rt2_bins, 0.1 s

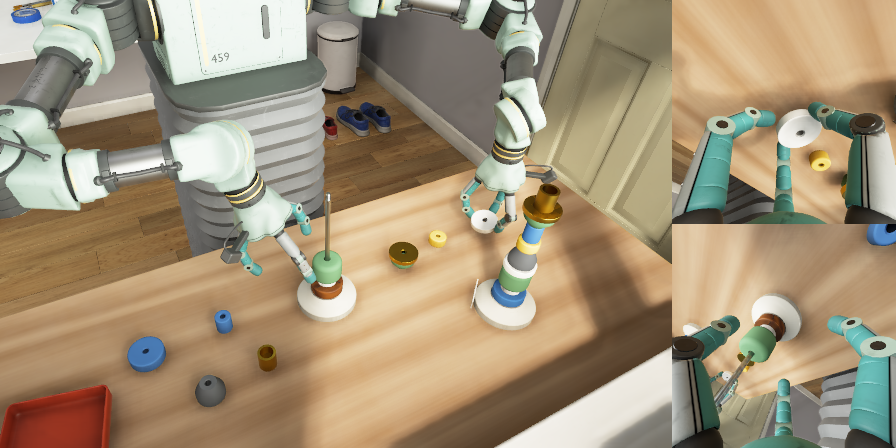R 449 -58 115, 13 34 -93, -98 -12 -19, 109, tips 0 -63 147, 54 31 147, -55 31 147. L 454 391 42, 0 0 -100, 99 -15 0, 46, tips 0 39 146, 18 -10 143, -28 -17 146. Camera 991 -264 724, -65 35 -68, 46 89 2

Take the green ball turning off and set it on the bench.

0 128 128 128 128 128 128 57 128 128 128 128 128 128 128 128 128 128 128 127 128 128 128 200 128 128 128 128 128 128 128 128 128
